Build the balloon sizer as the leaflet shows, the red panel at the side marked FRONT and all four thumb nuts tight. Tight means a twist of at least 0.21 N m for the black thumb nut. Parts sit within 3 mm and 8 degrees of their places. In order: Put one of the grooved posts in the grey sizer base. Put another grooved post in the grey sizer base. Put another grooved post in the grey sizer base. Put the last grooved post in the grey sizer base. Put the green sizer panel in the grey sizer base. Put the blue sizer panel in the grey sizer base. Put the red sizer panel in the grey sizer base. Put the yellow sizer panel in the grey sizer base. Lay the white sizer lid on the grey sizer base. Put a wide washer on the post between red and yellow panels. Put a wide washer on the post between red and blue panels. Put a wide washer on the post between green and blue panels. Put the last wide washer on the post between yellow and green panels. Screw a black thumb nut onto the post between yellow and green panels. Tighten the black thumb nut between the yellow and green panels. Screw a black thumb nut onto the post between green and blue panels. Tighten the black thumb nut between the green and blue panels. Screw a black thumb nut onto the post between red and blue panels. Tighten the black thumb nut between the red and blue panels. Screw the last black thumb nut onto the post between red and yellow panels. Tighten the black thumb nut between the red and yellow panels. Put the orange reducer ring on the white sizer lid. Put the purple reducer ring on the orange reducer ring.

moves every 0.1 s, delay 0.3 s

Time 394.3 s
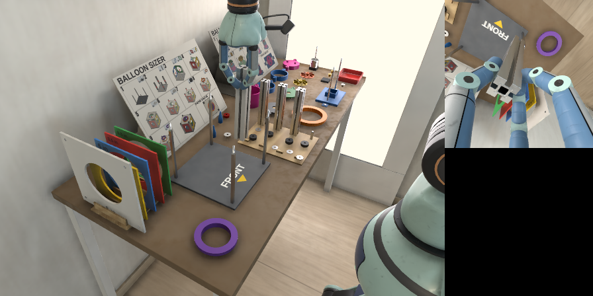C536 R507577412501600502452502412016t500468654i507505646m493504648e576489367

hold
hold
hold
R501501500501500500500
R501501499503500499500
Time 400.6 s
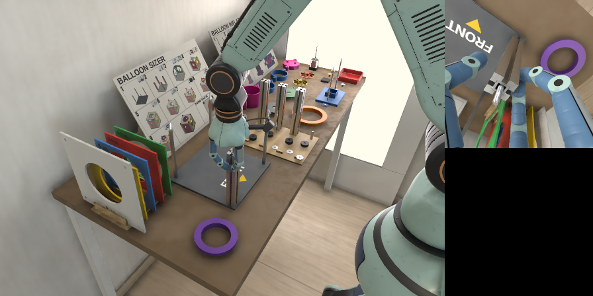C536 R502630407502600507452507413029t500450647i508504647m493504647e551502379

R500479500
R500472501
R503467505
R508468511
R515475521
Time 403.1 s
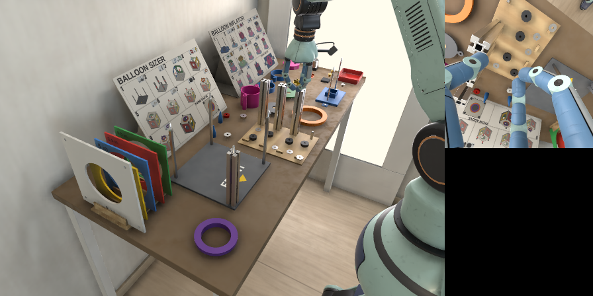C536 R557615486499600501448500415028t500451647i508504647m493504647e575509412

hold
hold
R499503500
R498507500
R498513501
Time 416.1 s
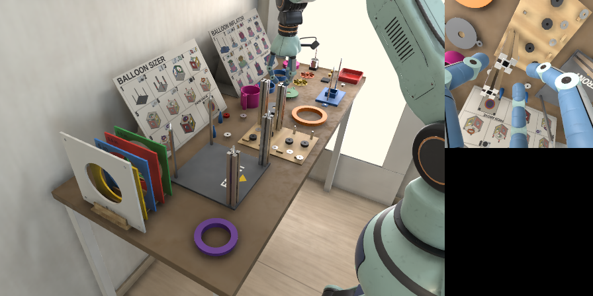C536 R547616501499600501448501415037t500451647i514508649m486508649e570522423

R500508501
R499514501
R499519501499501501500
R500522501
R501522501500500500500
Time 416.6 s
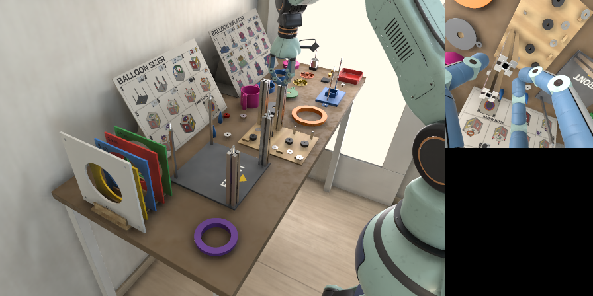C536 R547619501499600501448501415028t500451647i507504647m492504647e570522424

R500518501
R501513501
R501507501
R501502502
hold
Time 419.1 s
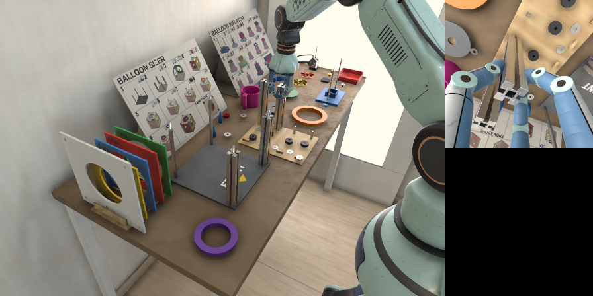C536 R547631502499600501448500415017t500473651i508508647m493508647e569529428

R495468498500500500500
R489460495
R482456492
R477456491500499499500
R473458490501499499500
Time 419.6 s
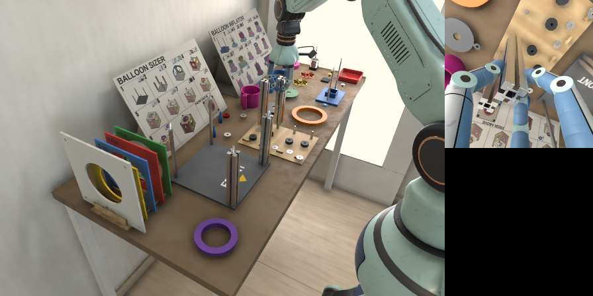C536 R545619502499600501447500415016t500473651i507508647m493508647e569523423

R469461488
R466464487501499500500
R462469486501499499500
R459472484501499499500
R457475482
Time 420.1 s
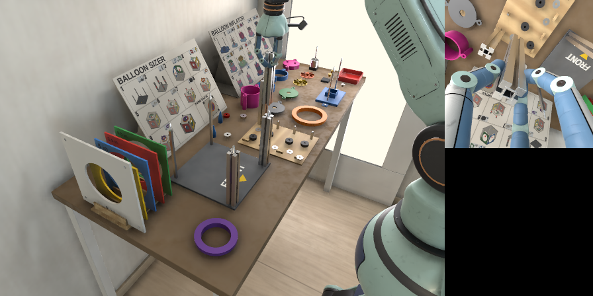C536 R531596496500600503448502414016t500473651i507508647m493508647e564517415

R457477481501499500500
R456478481501499499500
R457480482
R458486482501499500500
R460492482
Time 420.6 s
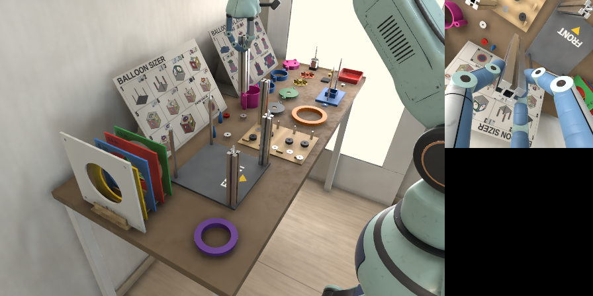C536 R510583487501600505450505414016t500473651i507508647m493508647e557517412

R471497486
R482501492
R492502497
R498500499500500500500
hold
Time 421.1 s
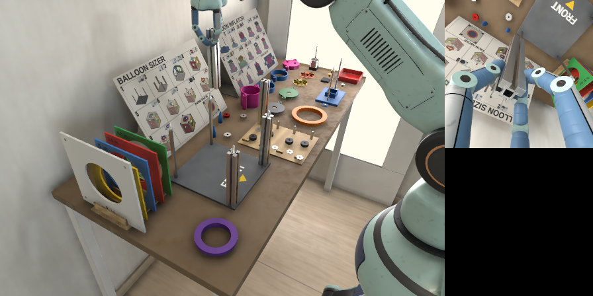C536 R488576477502600506451506413016t500473651i507508647m493508647e544526410

R500500500
hold
hold
hold
R501502501499500501500
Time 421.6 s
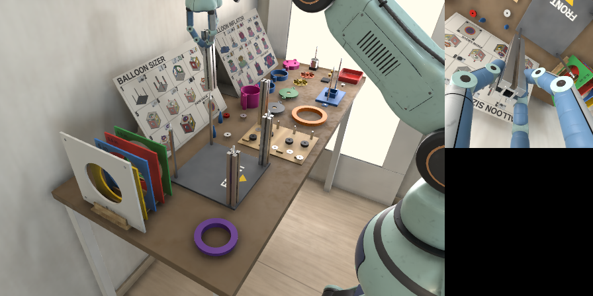C536 R486576477502600506451506413016t500473651i507508647m493508647e544526410

R501504501499500502500
R501505502499500502500
R501504501499500502500
R501504501
R500504500
R500505500
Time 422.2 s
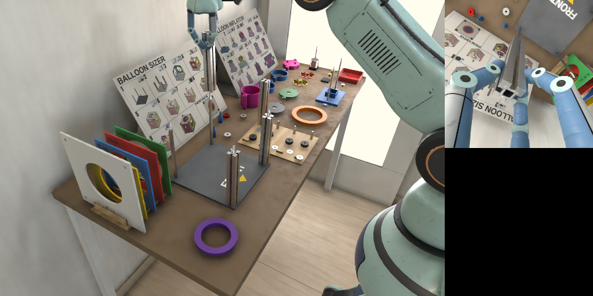C536 R487578477500600504451504413016t500473651i507508647m493508647e545526411

R500505500
R500504500
R500504499
hold
R500500500
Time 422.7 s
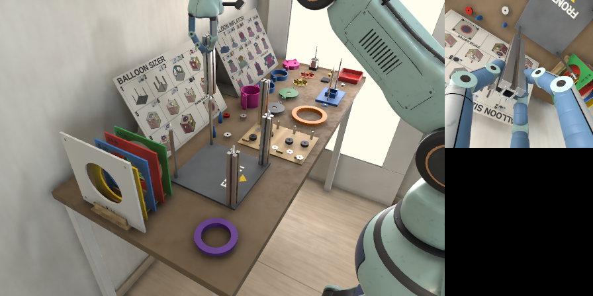C536 R487581477499600504451503413016t500473651i507508647m493508647e545525411

hold
hold
R500502500
R500504500
R500508500
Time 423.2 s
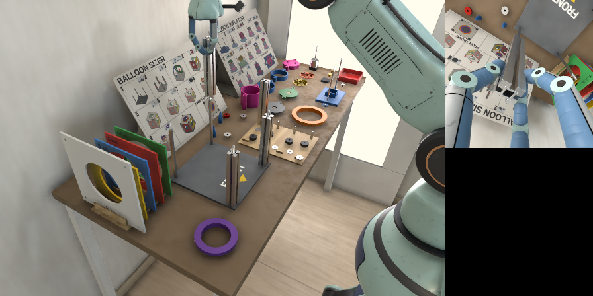C536 R487582477499600504451503413016t500473651i507508647m493508647e545525410

R500512500
R500517500
R500524500
R500531500
R500536500
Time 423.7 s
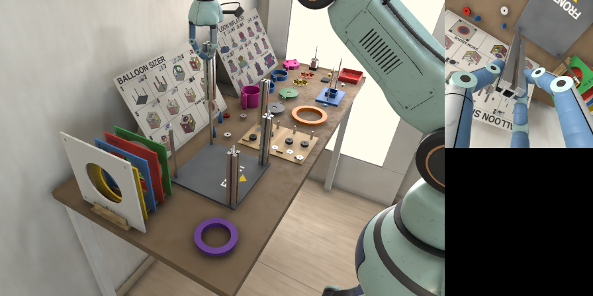C536 R487587477499600504451503413016t500473651i507508647m493508647e545525410

R500538500
R500539500
R501540500
R501539500
R500537499
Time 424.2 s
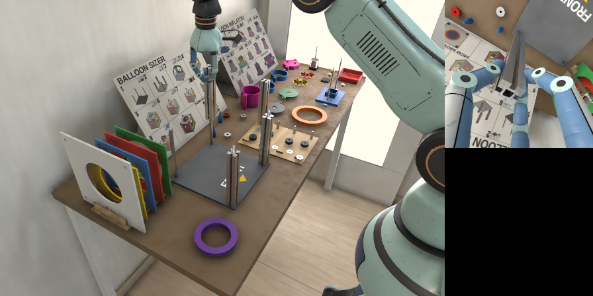C536 R487608478499600504451503413016t500473651i507508647m493508647e544528412

R500534500
R500526500
R500517500
R501510500
R501505500
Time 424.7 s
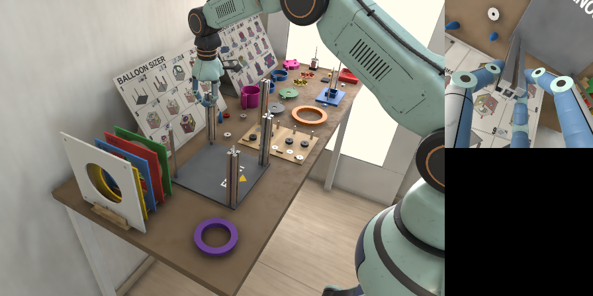C536 R487626478499600504451503413016t500473651i507508647m493508647e542533414

R500502500
hold
hold
Rt500519494i494493496m500497500
R500499500t500507498i499496499m500499500
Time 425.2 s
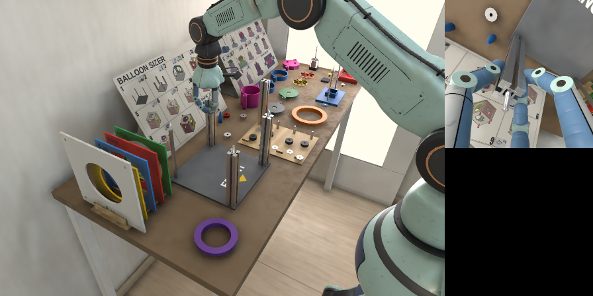C536 R487630478499600504451503413016t500473651i507508647m493508647e541535415

R500498500t500499500i501500500m499500500
R500497500t500496500i504500500m498500499
R500495500t500495499i505501500m496501499
R500490500t500491496i518507499m482507499
R501480501t500484495i531513498m471513498
R503472503t500488496i525511499m475511499
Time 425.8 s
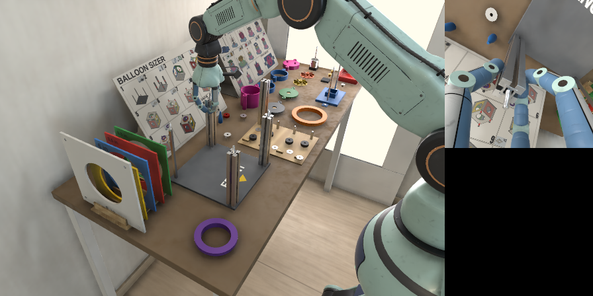C536 R487629478499600504451503413022t500469652i509510647m491510647e541535415

R510470510499500500500t500495499i515507500m485507500
R519473518i504502501
R529482525499501500500
R537490530499501500500
R542496531499501500500t500501500
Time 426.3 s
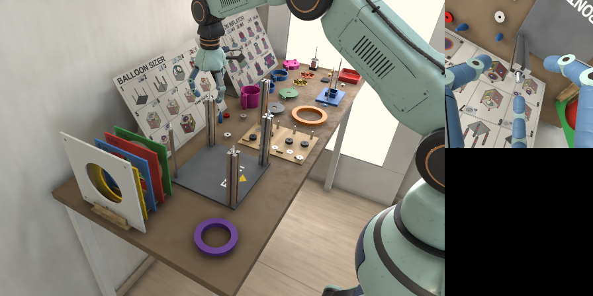C536 R490616481499600504451503413070t500455647i537522646m464521646e544531414

R544500530499501500500
R545503529499501500500
R545505528499501499500
R544507526499501499500
R540508524
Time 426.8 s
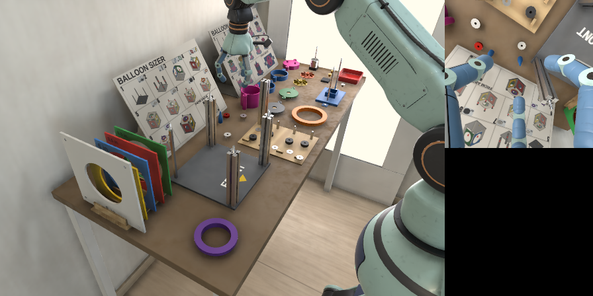C536 R512613497498600502449501414070t500457647i537522647m463522647e554530421

R529507518500501500500
R518505511
R508503505
R502501501
R500500500
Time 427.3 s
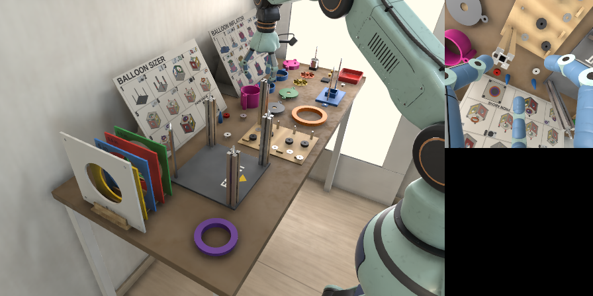C536 R533616509499600500448500415070t500457647i537522647m463522647e564535430

hold
Rt500494500i492495500m509494500
Ri494496503m506496503
Ri494496502m506496502
Ri494496502m506497502
Ri494497502m506497502
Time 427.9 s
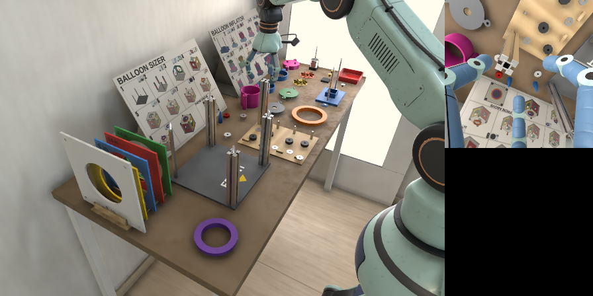C536 R533617510499600501448500415066t500454647i534520647m467519647e564535430

Ri494496502m506496502
Ri492496500m507496500
Ri490494499m509494499
Ri489494498m510494499
Ri490494497m510495498
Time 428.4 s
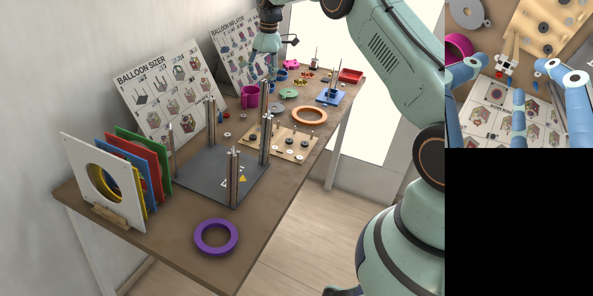C536 R533617510499600501448500415054t500451647i525514651m476514651e564535430

Ri490494497m510494497
Ri492495497m509495497
hold
R500501500
R499503500
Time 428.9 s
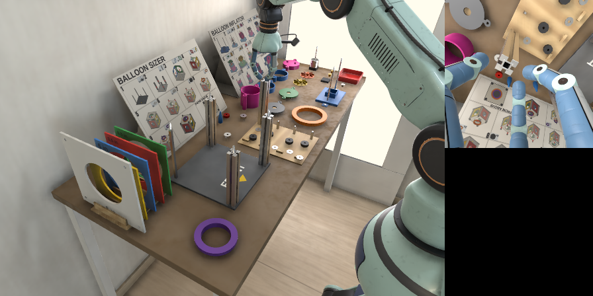C536 R533617510499600501448500415032t500451647i510505647m490506647e564535430

R499507500i499500500
R499513500
R499518500
R499521500
R500522500
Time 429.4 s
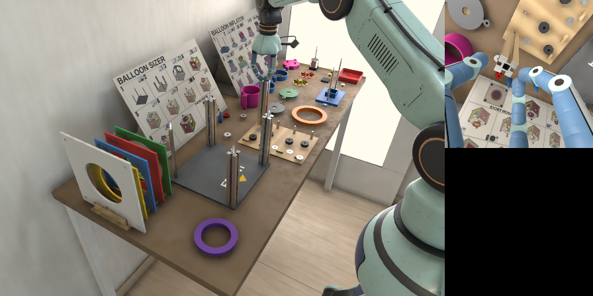C536 R533619510499600501448500415028t500451647i508504646m493504647e564536430

R501518501
R501512502
R501507502
R501503501
hold
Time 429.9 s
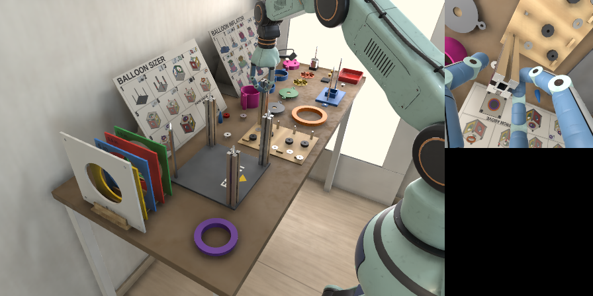C536 R533630510499600501448500415028t500451647i507504647m493504647e563541433

hold
Rt500511500
Rt500512502
Rt500507504
Rt500507503
Rt500511502
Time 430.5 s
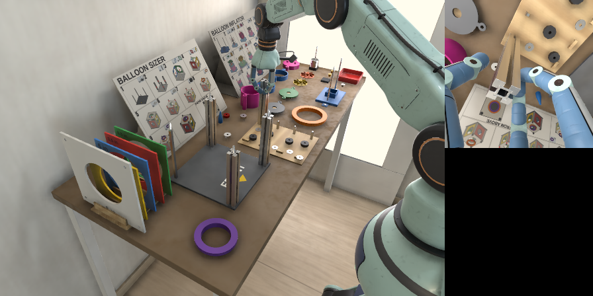C536 R533631510499600501448500415024t500457647i507504647m493504647e563541433

Rt500514500
Rt500515499
Rt500518496i499497499m501497499
Rt500517496i499494498m501494498
Ri498490497m502490497
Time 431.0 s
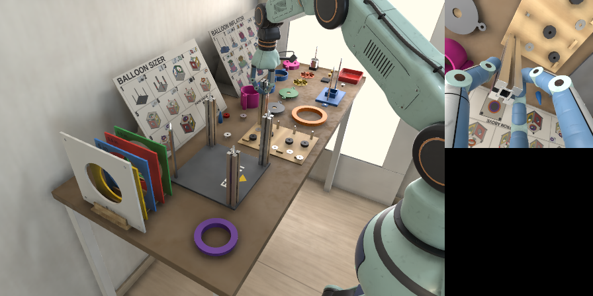C536 R533631510499600501448500415018t500468652i507506647m493506647e563541433

Ri497486496m502487496
Ri496485495m503485495
R500499500
R500495500
R500488500
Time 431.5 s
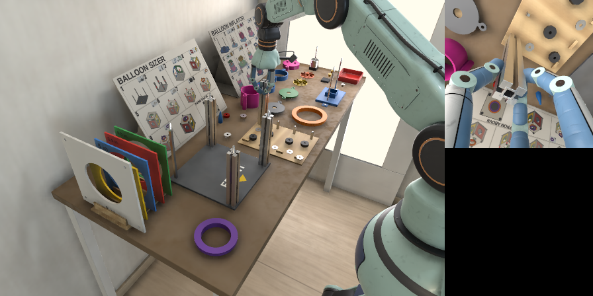C536 R533631511499600501448500415017t500470652i508507647m493506647e563541433

R498476498
R496466496
R491459491
R486456486
R483455481500499499500
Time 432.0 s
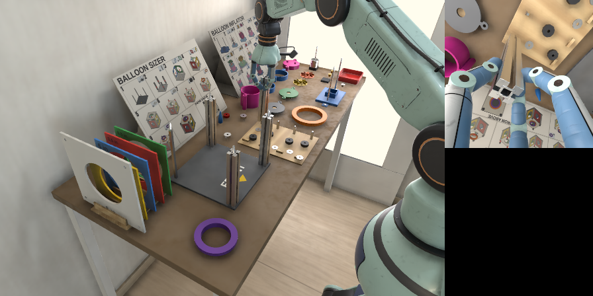C536 R533623510499600501448500415016t500468653i507505647m493504647e563537431

R480456478
R476461474
R473468471501500499500
R470477466
R467483463500499500500
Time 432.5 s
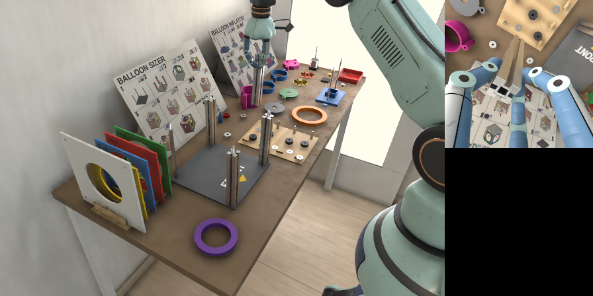C536 R524599500500600502449501414016t500468653i507504647m493503647e560524421

R467486462500499500500
R466487461500499499500
R466487461500499499500
R464487461
R464487462501500500500
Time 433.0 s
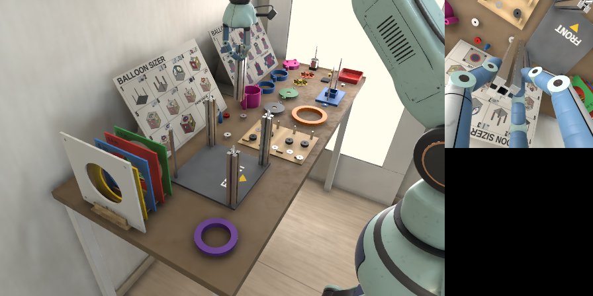C536 R506588481501600503449503414016t500468653i507504647m493503646e555515407

R465488463
R464488462500499500500
R463488463500499499500
R462490463
R462491463501499500500
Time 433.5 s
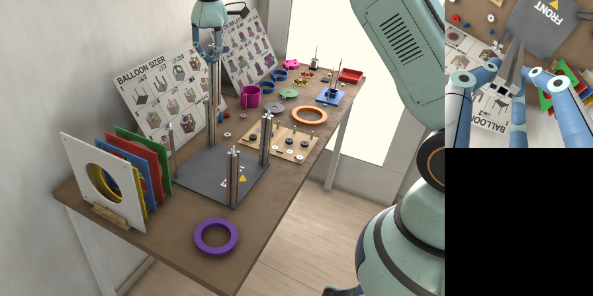C536 R487581459502600505450505414016t500468653i507504647m493503646e548512397

R464494465
R467497467
R475501476
R484502485
R493501493
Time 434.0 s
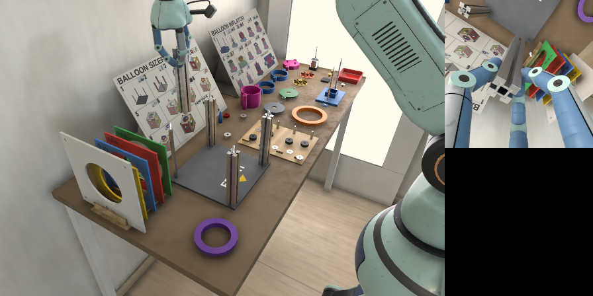C536 R468577441503600506451507413016t500468653i507504647m493503646e540515391

hold
hold
hold
hold
R500501500
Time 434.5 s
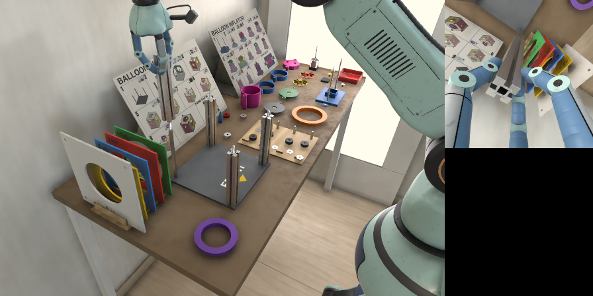C536 R460577433502600506451506413016t500468653i507504647m493503646e535518389

R500503501501499500500
R500504501
R500504500501499500500
R501504500501499500500
R501504500
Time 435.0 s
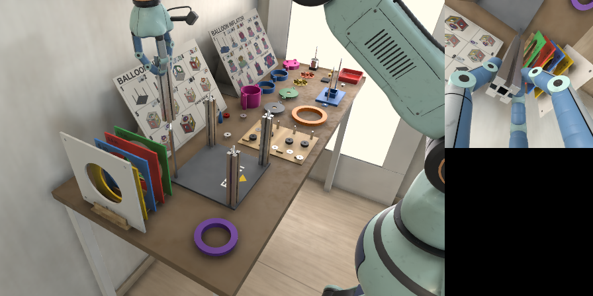C536 R460578434502600506452507413016t500468653i507504647m493503646e535518389

R500504500
R500505500
R500505500
R500504500
R500503500
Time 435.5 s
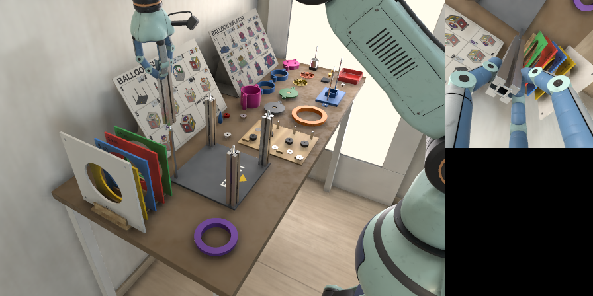C536 R460580434502600507453507412016t500468653i507504647m493503646e536518388

hold
hold
hold
R500502500
R500504500
R500508500
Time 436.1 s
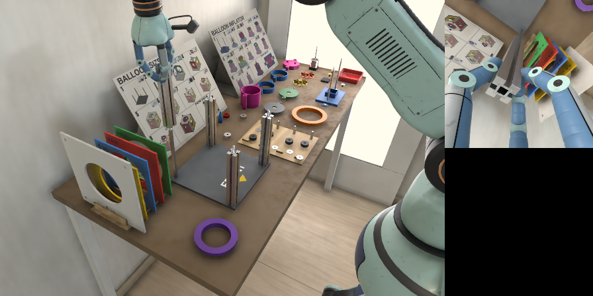C536 R460582434502600507453507412016t500468653i507504647m493503646e536518389

R500512500
R500518500
R500523500
R500531500
R500535500
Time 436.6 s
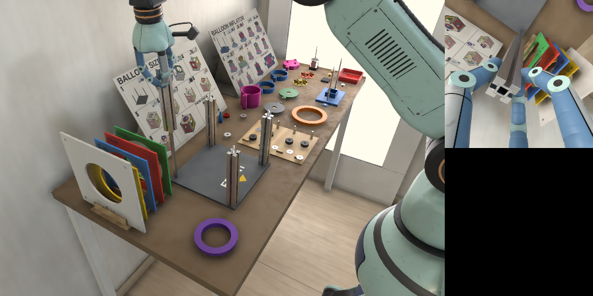C536 R460588434502600507453507412016t500468653i507504647m493503646e535518389

R501539500
R501540500
R500539500
R500539500
R500537500
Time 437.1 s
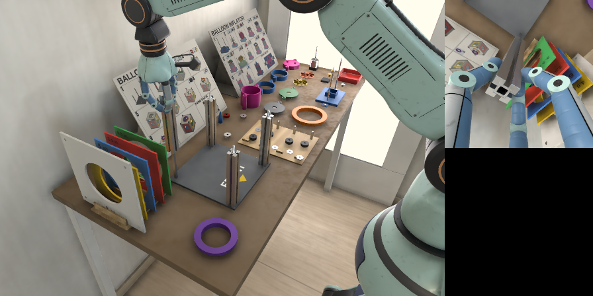C536 R460606434502600507453507412016t500468653i507504647m493503646e533521390

R500534500
R500526500
R500518501
R500510501
R500505500
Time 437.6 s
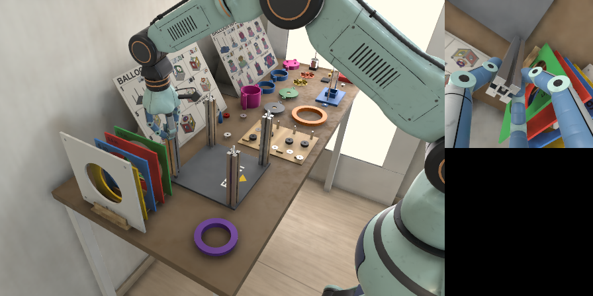C536 R460627434502600507453507412016t500468653i507504647m493503646e528529393

R500502500
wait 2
Rt500509498i500500499m500501500
R500500501t500501500i499500500m501500500
R500499501t500498500i502501500m498501500
R500498500t500495499i504500500m496500500
R500494500t500495497i512505499m488505499
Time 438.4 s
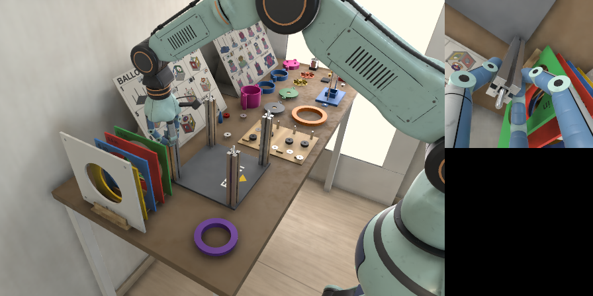C536 R460630434502600507453508412017t500468653i507506647m493505647e528530393

R501488500t500491495i524512499m476512499
R500480500i526514499m476514500
R500475500t500498497i517509500m484510500
R500479500t500502498i506504500
R500486500t500503499
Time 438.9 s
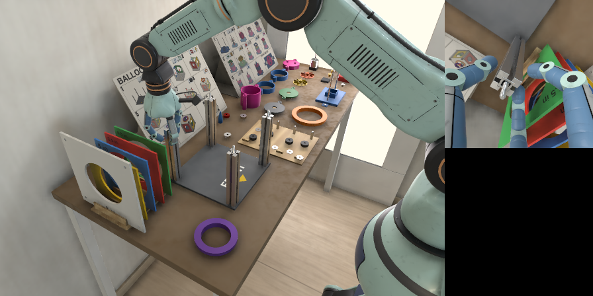C536 R460626434502600507453508412045t500460649i523513646m477512646e528529393

R499492500
Rt500501500
Rt500501500
Rm501500500
Rt500506500i495497500m505497500
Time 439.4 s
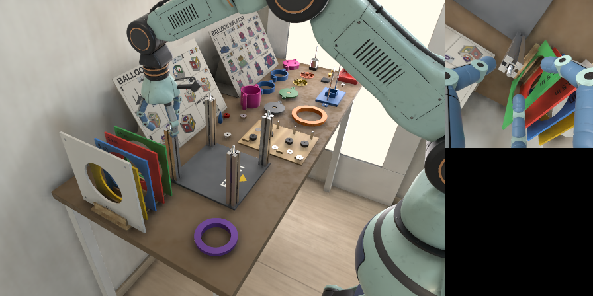C536 R460618434502600507453508412062t500461647i533519646m466519646e530525391

R496499499t500512500i490494500m510494500
R490498498499501501500t500512500i490494500m510494500
R480496496498502501500t500511500i490494500m510494500
R473495494497503501500t500503499i496498499m504498499
R470495493496503502500t500511496i487493495m513493495
R471495494496502502500t500519492i478487488m522487488
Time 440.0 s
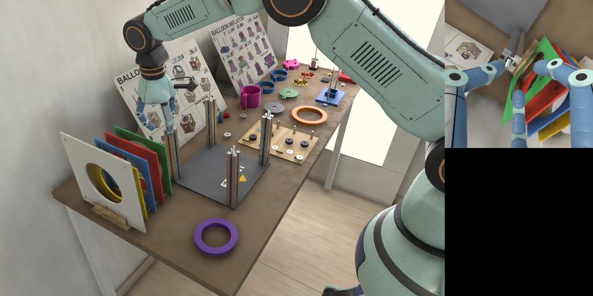C536 R457617433501600506452506413040t500473647i524514646m475514646e529526391

R478496496498502501500t500501500i499499500m501499500
R486497497499501501500t500504499i494496498m506496498
R493498499499500501500t500490505i511507507m489507507
hold
R500501500m492505504
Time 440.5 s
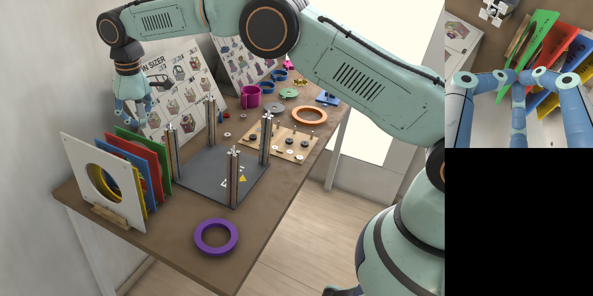C536 R442614430500600501448500415011t500484643i511506642m489506642e521541393

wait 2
Ri501500500
hold
R500503500
R500507499500501500500
R500513499
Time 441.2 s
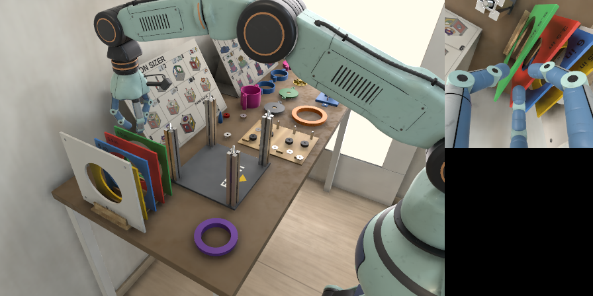C536 R442614430499600500448500415027t500478647i519511647m481511646e520542393

R500517499
R500518500
R501514501
R502509502
R501504502
